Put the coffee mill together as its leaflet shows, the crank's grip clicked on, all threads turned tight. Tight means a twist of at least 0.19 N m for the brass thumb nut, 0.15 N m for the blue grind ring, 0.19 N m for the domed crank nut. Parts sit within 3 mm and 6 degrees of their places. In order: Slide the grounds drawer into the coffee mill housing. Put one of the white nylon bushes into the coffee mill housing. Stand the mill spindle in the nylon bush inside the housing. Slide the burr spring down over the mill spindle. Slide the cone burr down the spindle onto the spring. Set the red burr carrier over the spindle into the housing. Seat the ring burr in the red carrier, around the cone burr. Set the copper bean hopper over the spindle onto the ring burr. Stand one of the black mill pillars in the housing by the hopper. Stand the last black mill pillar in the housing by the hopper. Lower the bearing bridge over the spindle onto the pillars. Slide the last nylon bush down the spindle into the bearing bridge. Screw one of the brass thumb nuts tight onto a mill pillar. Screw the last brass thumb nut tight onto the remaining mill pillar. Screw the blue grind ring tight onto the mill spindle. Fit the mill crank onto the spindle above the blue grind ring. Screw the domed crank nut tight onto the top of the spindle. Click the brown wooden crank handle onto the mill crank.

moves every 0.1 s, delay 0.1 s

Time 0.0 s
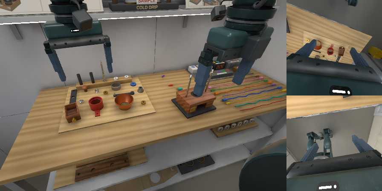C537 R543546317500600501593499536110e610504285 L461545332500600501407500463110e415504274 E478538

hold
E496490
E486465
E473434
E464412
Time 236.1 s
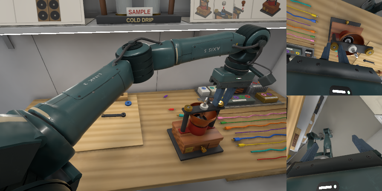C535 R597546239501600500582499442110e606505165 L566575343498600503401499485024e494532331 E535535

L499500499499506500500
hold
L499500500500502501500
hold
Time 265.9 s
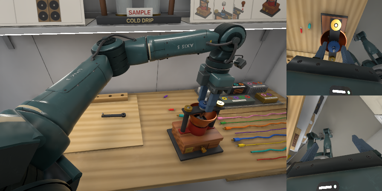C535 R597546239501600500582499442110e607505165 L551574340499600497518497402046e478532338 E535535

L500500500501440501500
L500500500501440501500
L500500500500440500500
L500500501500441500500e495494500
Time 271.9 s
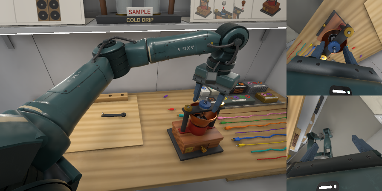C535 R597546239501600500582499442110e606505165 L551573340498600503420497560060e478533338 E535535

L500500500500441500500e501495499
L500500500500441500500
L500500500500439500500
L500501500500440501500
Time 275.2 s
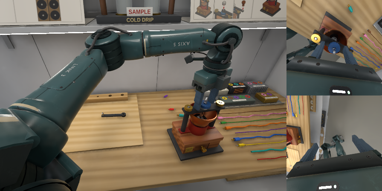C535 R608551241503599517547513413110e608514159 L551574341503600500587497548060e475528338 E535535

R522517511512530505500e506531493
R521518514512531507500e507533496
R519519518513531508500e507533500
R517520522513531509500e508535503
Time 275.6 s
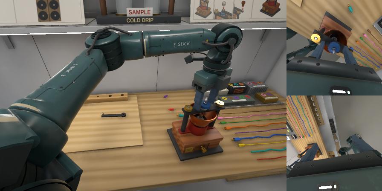C535 R618559246506594532503532405110e611527156 L551574341503600500587497548060e475528338 E535535

R514520526513530511500e508536507
R510521532514529512500e509537513 Le500501500
R505520537514528513500e510536518
R498515543515525514500e510533524
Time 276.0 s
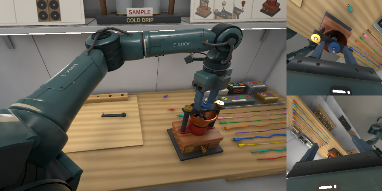C535 R624568257509587548457547423110e614543159 L551574341503600500587497548060e475528338 E535535

R493513547515524516500e510529529
R487510550514521516500e509527531
R480506552514519516500e509521535
R473502553514516516500e508516537
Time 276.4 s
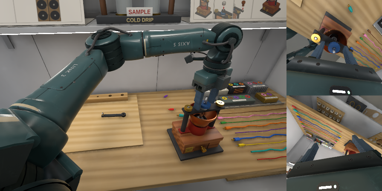C535 R620574278509577563425546454110e619557172 L551574341503600500587497548060e475528338 E535535

R468498553514513516500e506516541
R463494551514511515500e505510540
R458492548513508515500e504504541
R454489544512505514500e502500542
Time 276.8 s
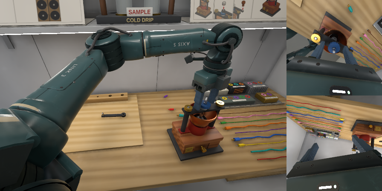C535 R606573301506564577409535478110e622563189 L551574341503600500587497548060e475528338 E535535

R451488540511504514500e501497541
R450487534510502513500e500492538
R451488528509500511500e498491535
R453489523508498510500e497492531
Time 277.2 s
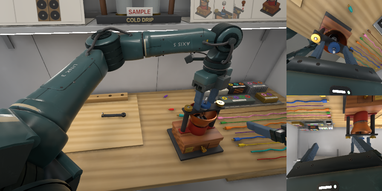C535 R586568318498551586403519487110e622561207 L551574341503600500587497548060e475528338 E535535

R455491519507497510500e496490529
R458493515505497509500e496489526
R462494511504497507500e495488524
R467495508503497506500e495487521
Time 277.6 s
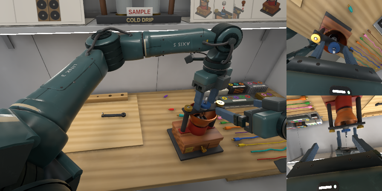C535 R567564326489542590402508484110e621557220 L551574341503600500587497549060e475528338 E535535

R473497505503497505500e496491515
R478498504502497504500e496493512
R484499502501498502500e497494509
R490499501501499501500e498496506
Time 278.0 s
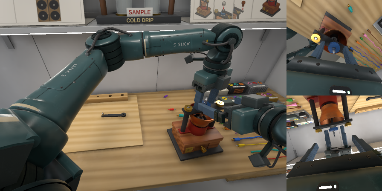C535 R556563329483537591402502480110e619553228 L551574341503600500587497548060e475528338 E535535

R495500500e500498502
hold
hold
hold
R500500500500500500460
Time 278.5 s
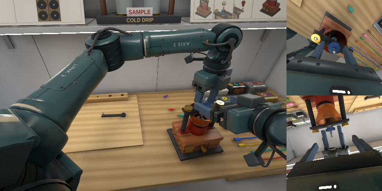C535 R554562329482536591402501480110e618552230 L551574341503600500587497549060e475528338 E535535

R500500500500500500460
R500500500500500500460
R500500500500500500460
R500500500500500500460
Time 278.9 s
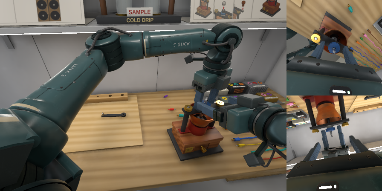C535 R554562329482536591402501480090e618552230 L551574341503600500587497549060e475528338 E535535

R500500500500500500460
R500500500500500500460
R500500500500500500460
R500500500500500500461
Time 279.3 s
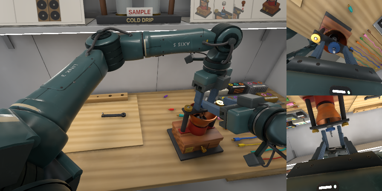C535 R554562329482536591402501480054e618552230 L551574341503600500587497548060e475528338 E535535

hold
hold
hold
hold
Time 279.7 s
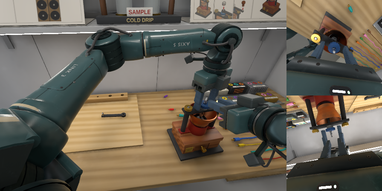C535 R554562329482537591402501480018e618552230 L551574341503600500587497548060e475528338 E535535

hold
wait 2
R501502505
R501505510
R501509518
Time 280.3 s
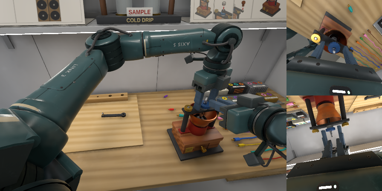C535 R554563330482536591402501480015e618552230 L551574341503600500587497548060e475528338 E535535

R501511523
R500511523
R498510520
R497506514
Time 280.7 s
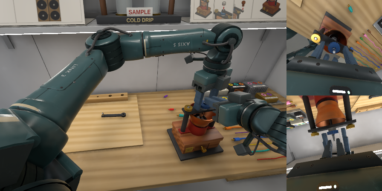C535 R554567338482537591402501480015e615554235 L551574341503600500587497549060e475528338 E535535

R498503509
R499501505
hold
R501500500
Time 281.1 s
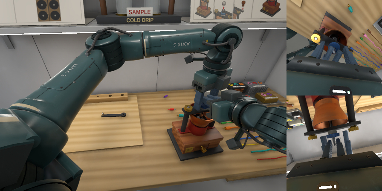C535 R554569343482537591402501480015e613556238 L551574341503600500587497548060e475528338 E535535

hold
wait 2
R500500500500500500485 L500500500500500500460
L500500500500500500460
L500500500500500500460
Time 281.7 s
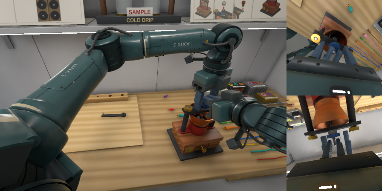C535 R554569343482537591402501480013e613556238 L551574341503600500587497548057e475528338 E535535

R500500500 L500500500500500500460
L500500500500500500461
R500500500500500500500
hold
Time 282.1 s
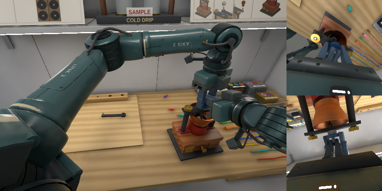C535 R554569343481537591402501480006e613556238 L551574341504600501587496548037e474528338 E535535

hold
L499500500499503502500
L499500500499510502500
L499500500499515502500
